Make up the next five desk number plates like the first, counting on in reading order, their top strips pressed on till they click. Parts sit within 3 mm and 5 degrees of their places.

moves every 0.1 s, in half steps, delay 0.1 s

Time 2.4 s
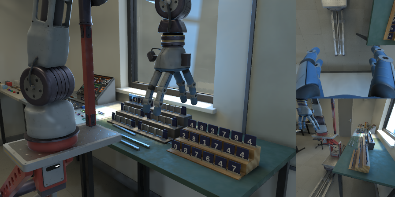C512 R514539414500600500573500569126t518426647i518574647m482574647r482426647e439428446

hold
B503500500
B511500500
B522500500
B533500500
B543499500
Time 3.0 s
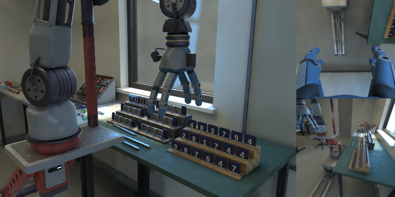C512 R519539409500600500573500569126t518426647i518574647m482574647r482426647e444428441

B552499500
B560500500
B566500500
B569499500
B571499500
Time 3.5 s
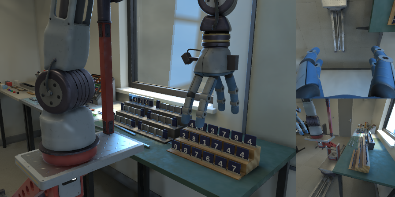C512 R537539389500600500573500569126t518426647i518574647m482574647r482426647e460428423

B571499500
B570499500
B567500500
B561500500
B554499500
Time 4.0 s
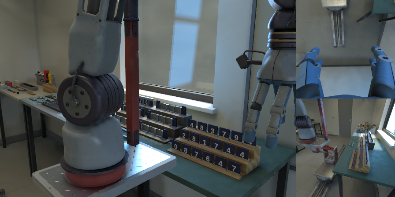C512 R561539363500600500573500569126t518426647i518574647m482574647r482426647e484428397

B546499500
B537500501
B526500500
B514500500
B505500501
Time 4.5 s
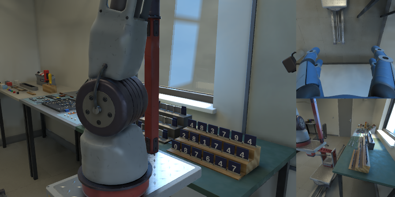C512 R575539348500600500573500569126t518426647i518574647m482574647r482426647e500428380

B500500504
B499500508
B500500512
B500500517
B501500522
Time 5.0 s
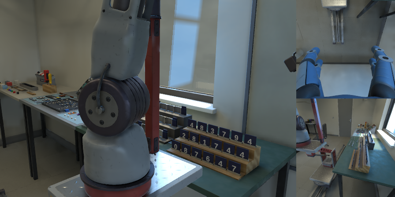C512 R577539352500600500571500571126t518426647i518574647m482574647r482426647e501428381

B500500526
B500500531
B500500535
B500500540
B500500543
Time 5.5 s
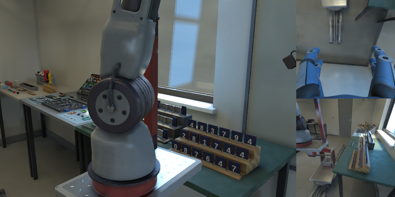C512 R584539366500600500563500578126t518426647i518574647m482574647r482426647e505428387

B500500547
B500500551
B500500556
B500500560
B500500563
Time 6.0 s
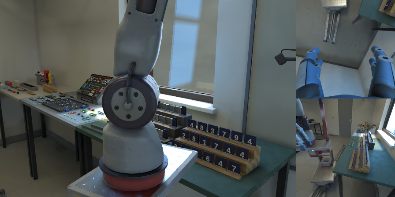C512 R593539393500600500548500588126t518426647i518574647m482574647r482426647e511428399

B500500566
B500500569
B500500572
B500500575
B500500578
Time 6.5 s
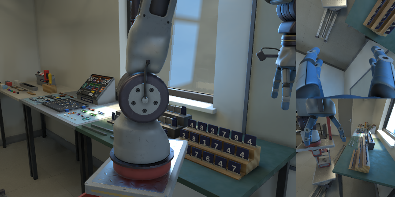C512 R597539430500600500526500597126t518426647i518574647m482574647r482426647e516428416

B500500580
B500500582
B500500584
B500500587
B500500589
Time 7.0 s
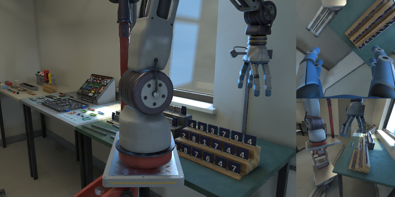C512 R590539475500600500497500600126t518426647i518574647m482574647r482426647e517428437

B500500590
B500500591
B500500592
B500500592
B500500593
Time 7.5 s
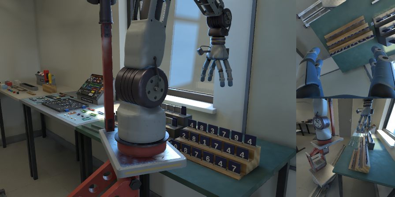C512 R567539519500600500465500594126t518426647i518574647m482574647r482426647e510428461

B500500593
B500500594
B500500593
B500500593
B500500592
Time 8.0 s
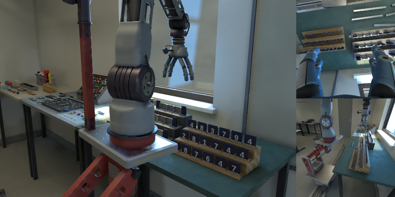C512 R531539555500600500437500577126t518426647i518574647m482574647r482426647e496428481

B500500592
B500500591
B500500589
B500500587
B500500586
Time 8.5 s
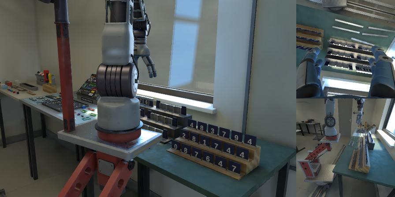C512 R486539577500600500415500553126t518426647i518574647m482574647r482426647e476428495

B500500584
B500500582
B500500579
B500500577
B500500574
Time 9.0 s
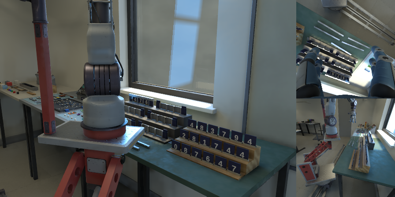C512 R441539583500600500404500526126t518426647i518574647m482574647r482426647e455428502

B500500572
B500500568
B500500565
B500500561
B500500558
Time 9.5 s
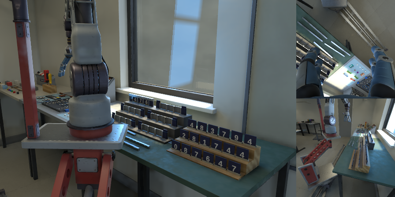C512 R403539579500600500400500502126t518426647i518574647m482574647r482426647e436428503

B500500554
B500500550
B500500546
B500500542
B500500538
